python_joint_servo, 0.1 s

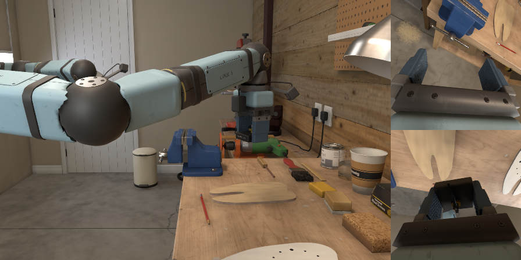R joints 78 60 -63 66 78 -102 23, 663 -642 181, 0 0 -100, -35 -94 0, 55. L joints 91 5 -89 90 54 -60 72, 617 -179 208, 56 -46 -69, -47 -86 20, 94. Torso joints 278. Camera 32 -1099 341, 69 70 -19, 72 -70 -1
right.servo_j([1.359, 1.053, -1.108, 1.148, 1.358, -1.775, 0.403])
right.gripper.move(0.055)
left.servo_j([1.586, 0.081, -1.556, 1.575, 0.941, -1.054, 1.256])
left.gripper.move(0.094)
torso.move(0.278)

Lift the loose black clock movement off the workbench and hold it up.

right.servo_j([1.374, 1.024, -1.103, 1.237, 1.372, -1.813, 0.284])
right.gripper.move(0.045)
left.servo_j([1.523, 0.046, -1.574, 1.551, 0.630, -0.857, 1.297])
torso.move(0.276)
